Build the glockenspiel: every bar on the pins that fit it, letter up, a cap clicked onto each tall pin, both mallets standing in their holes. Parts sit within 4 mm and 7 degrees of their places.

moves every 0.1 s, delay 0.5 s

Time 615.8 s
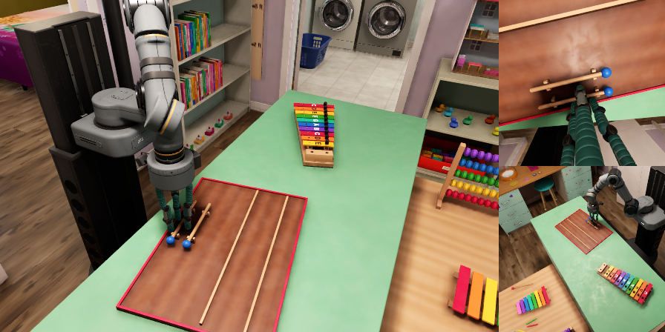C536 R463664411500600500524500403032e451550451

hold
hold
R499496500
R499490500
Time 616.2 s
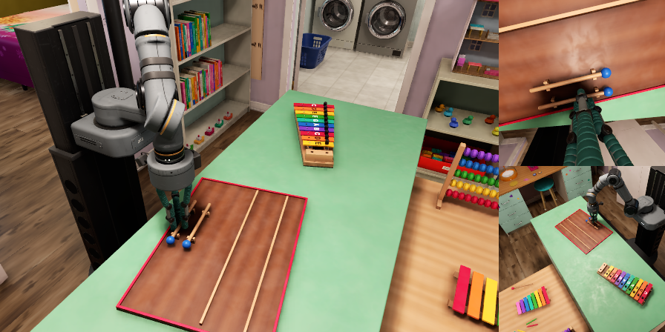C536 R463664410500600500524500403015e451550451

R500484500
R500482500
R500486500501513500500
R500493500501534500500
R500499500500549500500
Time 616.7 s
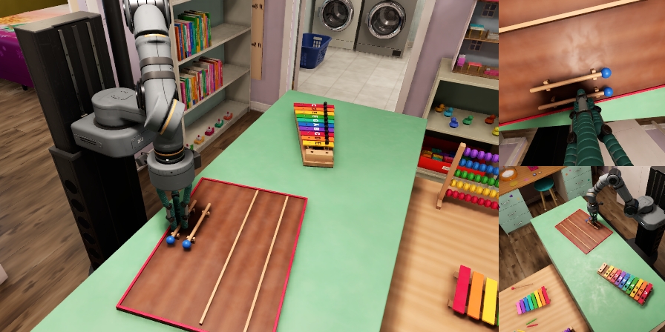C536 R463664410500600500524500403014e450550451

R501501500500554500500
R500500500500555499500
R500500500500555499500
R500500499500555500500
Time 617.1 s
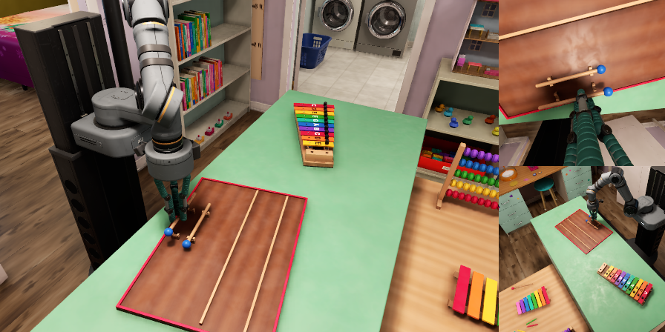C536 R463657411500600500517500401014e449548455

R500500500500555500500
R500500500500555500500
R500500500500555499500
R500500500500555500500
